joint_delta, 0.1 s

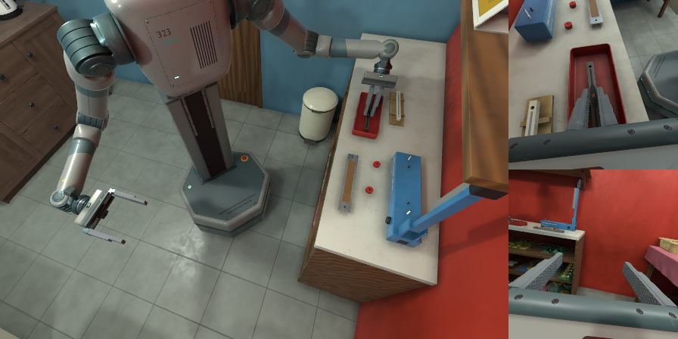R joints -36 18 39 104 -58 72 -95, 323 -402 78, 74 67 -7, 67 -74 0, 128. L joints -18 42 44 81 85 -93 95, 364 637 22, 44 -52 -73, -76 -65 0, 17. Torso joints 762. Base. Camera 811 -171 841, -49 24 -84, 51 86 -6

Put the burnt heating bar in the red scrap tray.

L500499500500500501499525 B500500500
